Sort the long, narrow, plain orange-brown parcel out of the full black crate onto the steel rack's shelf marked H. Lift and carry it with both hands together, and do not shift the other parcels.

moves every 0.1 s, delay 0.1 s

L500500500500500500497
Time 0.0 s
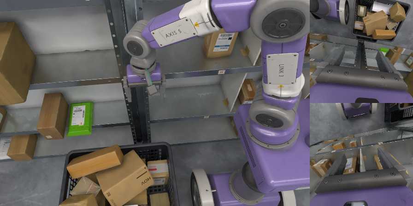C554 R615635421500600500400500491094e667551374 L490644355500600500400500491094e551550331

R492503496500501501500 L494505498500502502500
R480509491499502503500 L484512495500505505500
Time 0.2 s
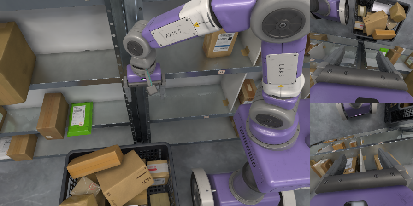C554 R615635421500600500400500491094e667551374 L489644355500600500400500492094e551550331

R467515485498504506500 L474520491499507507500
R458518481497506508500 L466526489497509509500
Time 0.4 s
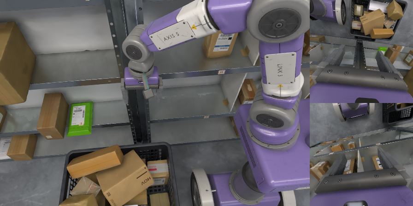C554 R610638418497600499400497493094e666551374 L485648354495600500400495496092e549550331

R453519478496506510500 L462529487496510511500
R451519478496507511500 L461530486495509512500
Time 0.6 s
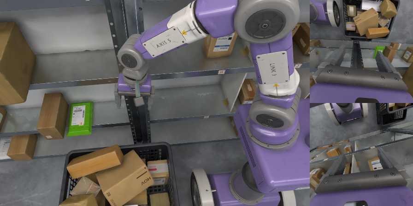C554 R600642414491600497400491498094e662552376 L478654351489599498401489503091e545552334

R450518478497508511500 L460530485493508513500
R449518479496508511500 L459529486492507514500
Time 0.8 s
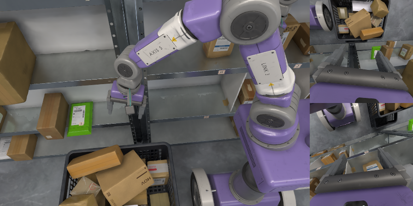C554 R590646409482598495402483504094e658553377 L469660348480598495402480510091e539555336

R449517479496508512500 L459529486491506514500
R449517480496508513500 L459528486491505514500
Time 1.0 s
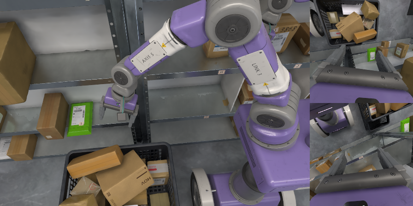C554 R579650405475596493404475510094e653554379 L461666345470595490406472516091e534559339

R449516480496508513500 L460527486491505514500
R448515481496509514500 L461526486491505514500
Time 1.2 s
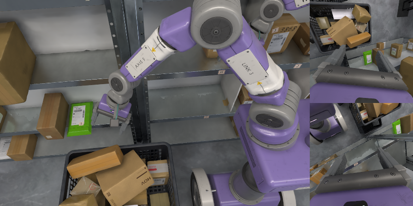C554 R568654400465593492407467517094e648556380 L452672342460591485409464522091e528564343

R447515481496509514500 L462523488493507514500
R447515481496509514500 L463520489495510513500
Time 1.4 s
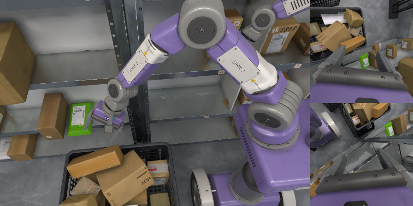C554 R557657396456589492412459524094e642559382 L444678339451585482414457528091e523570351

R448514482496509513500 L468516490498513511500
R448513481495509513500 L473512491501514509500
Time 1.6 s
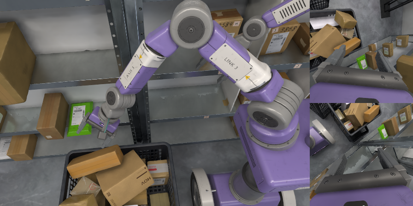C554 R546660392447584493418451531094e636563383 L437682337443580484421451536091e519577358

R447512482496509514500 L478509492503515506500
R447512482496509514500 L483508495504516504500
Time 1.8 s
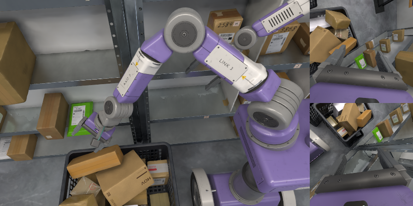C554 R535663388439579493425446538094e629567384 L431685335437577491428446544091e516583361

R448513482496508513500 L486506497505516504500
R448513483496508513500 L488506498506516503500
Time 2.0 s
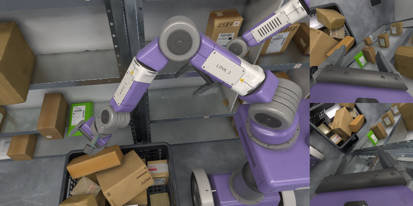C554 R523666384431573495434440545094e622573385 L428686334434575501435443550091e513586357

R448513483496508513500 L488505499506516502500
R448514483497508512500 L489505500506516502500
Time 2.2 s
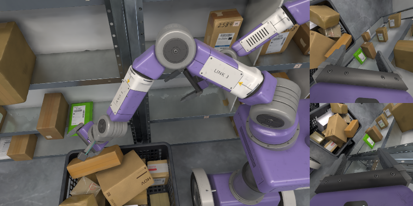C554 R512669380425566497442436550094e615580385 L425687334434574512443439555091e510589353

R449515483497508511500 L489506501507516502500
R450515483497507511500e468541483 L489507502506515501500
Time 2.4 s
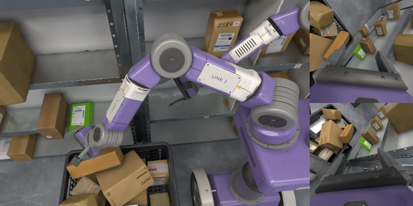C554 R501672376420560500450433555094e608588384 L423689334435572524450436558091e507593349

R455516485497506510500 L489508503505514501500
R461517486498505508500 L489508506505512502500
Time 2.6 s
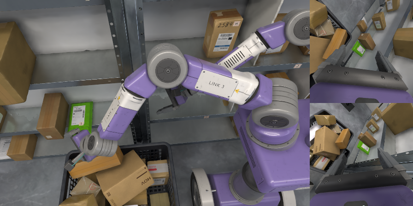C554 R491676373416554503458431559094e601596380 L421690334438571534457433561091e505597345

R469517489499504506500 L489510507504510502500
R476516491 L488512508503507502500
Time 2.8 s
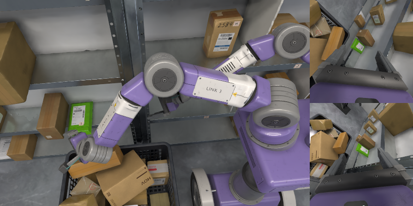C554 R482680369413549506465430562094e594608374 L418693336440568543465430562091e502605341

R485512495 L491510507502504501500
R494505498500500501500
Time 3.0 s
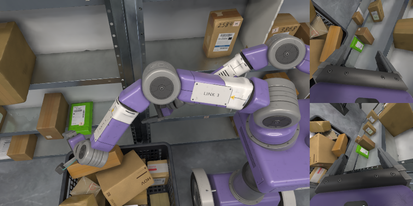C554 R479683368413548506466430562094e593611372 L416695337441567545467429562091e501608340

hold
hold
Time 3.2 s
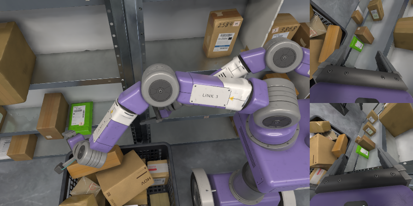C554 R478683368412548506466429562094e592614371 L415695338441567546468429562091e501610340

hold
R499501500 L499502500
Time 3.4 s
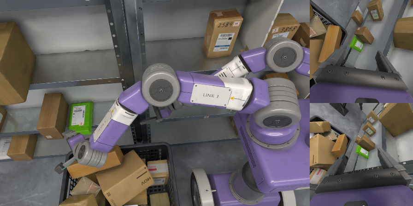C554 R478683368412547506466429562094e592614371 L415695338441567546468429562091e501609340

R499504500e499504499 L500505500e500506502
R500509500e500509499 L500509500e500510502
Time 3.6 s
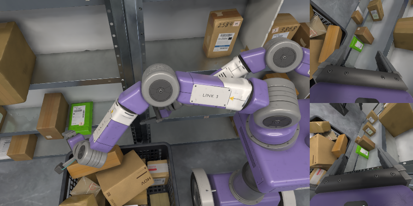C554 R478684368412547506466429562094e592614371 L415696338441567546468429562091e501610340

R500514500e500513500 L500514500e500514501
R500518500e500517500 L500517500e500517500
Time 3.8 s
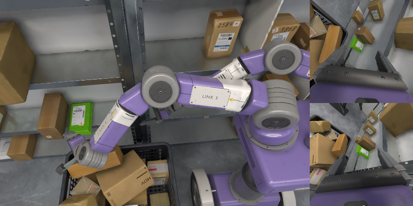C554 R478686368412547506466429562094e592616371 L415698338441567546467429562091e501612340

R500521500e500521500 L500521500e500520500
R501526500e500524500 L500525500e500524499
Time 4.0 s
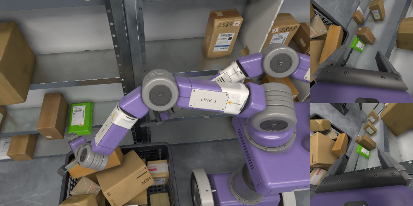C554 R478690368412547506466429562094e592619371 L415702338441567546468429562091e501615340

R500524500e500524500 L500525500e500524499
R500525500e500525500 L500526500e500525500
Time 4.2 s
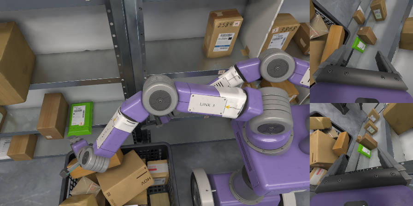C554 R478696368412548506466429562094e592625371 L415708338441567546468429562091e501620340

R500522500e500523500 L500523500e500523500
R500523500e500523500 L500523500e500523500
